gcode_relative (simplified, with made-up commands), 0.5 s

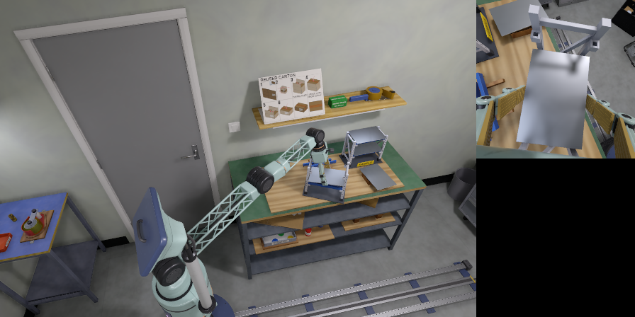R -1119 155 170, -12 30 -95, 89 45 3, 150. Base. Camera 200 825 1678, -47 -56 -68, -72 69 -8

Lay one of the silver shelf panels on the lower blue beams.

G91 G1 X0.7 Y-0.7 Z-8.7 A-4.6 B0.2 C0.0 S139.8
